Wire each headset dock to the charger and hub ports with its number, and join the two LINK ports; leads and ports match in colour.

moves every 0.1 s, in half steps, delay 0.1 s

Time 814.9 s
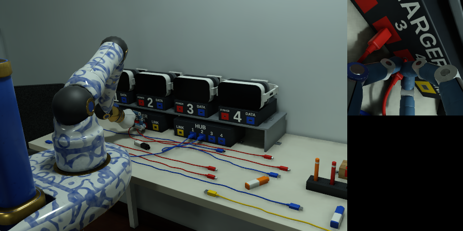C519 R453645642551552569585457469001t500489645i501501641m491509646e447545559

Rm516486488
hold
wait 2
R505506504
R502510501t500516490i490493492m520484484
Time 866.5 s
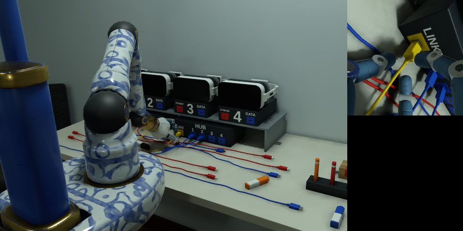C519 R491646605547558567587459474028t500478646i519511646m481511646e460532538

hold
Rt500503500i498499500m502499500
R504498501502500501500t500505500i496498500m504498500
R508496502
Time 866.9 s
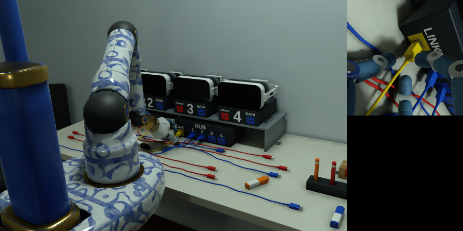C519 R491645606547558567587459473025t500480647i518510646m482511646e460531538

R506498502t500505500i496498500m504498500
Rt500505500i496497500m504497500
Rt500505500i496497500
Rt500505500i496497500m504497500
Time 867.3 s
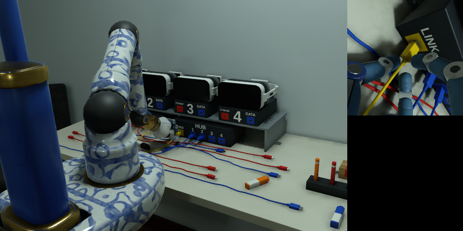C519 R492645606547557567587459473014t500486647i513508647m486508646e460531538

Rt500505500i496498500m504498500
Rt500505500i495498500m504498500
Rt500505500i495498500m504498500
Rt500505500i495497500m504497500
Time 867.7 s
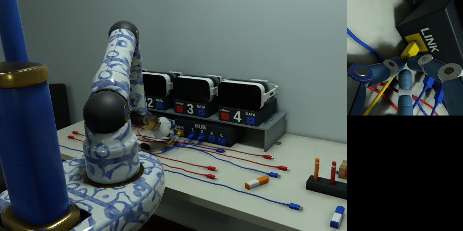C519 R492645606547557567587459473003t500492647i509505647m490506647e460531538

Ri495497500m504497500
R501498503t500505500i495496500m505497500
R504498506t500507499i494496499m505497499
R506498508i493495498m506496499
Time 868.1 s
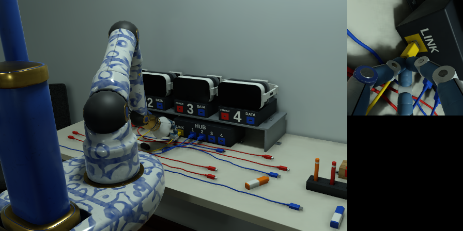C519 R492645606547557567587459473000t500494648i507505649m493504648e460531538

R506498508t500506498m507496498
R504498508t500508496i489493494m509495496
R506496508t500513493i484489490m514492491
R507496511t500517490i480487486m518489487
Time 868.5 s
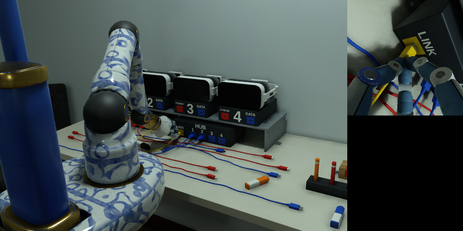C519 R493644607547558567587459474000t500495649i506505650m493504649e461531538

R509498511t500514492i483489489m515491490
R511498512t500511494i488492492m511494493
R514498515503502499500
R515498518
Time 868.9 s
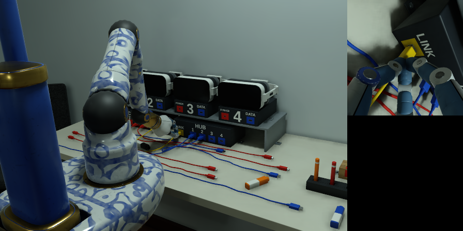C519 R493644608547558567587459473000t500494649i505504649m493504649e461531538

R516500516
R516498516
hold
hold
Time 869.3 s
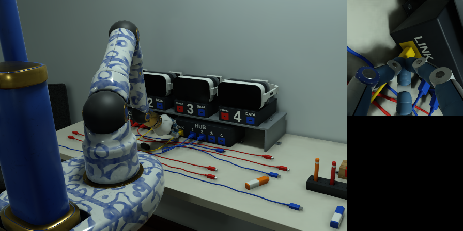C519 R493644609547558566588460474000t500493649i505504649m492503648e461531538

R518500516
R518498516
R515498513
R512498508
R506498500
R502498494t500512494
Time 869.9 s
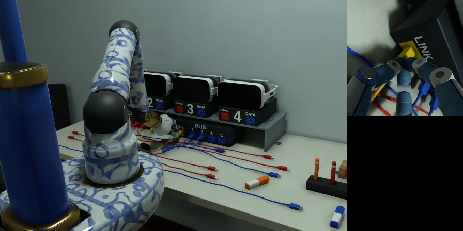C519 R493644609547558567588460474000t500493649i505504649m492502648e461531538

R499496491t500508496i493495495m508497496
R497494491t500505497i495497497m505499498
R497492491t500496498i503501498m497503499
R493488489t500501498i498498498m502500499
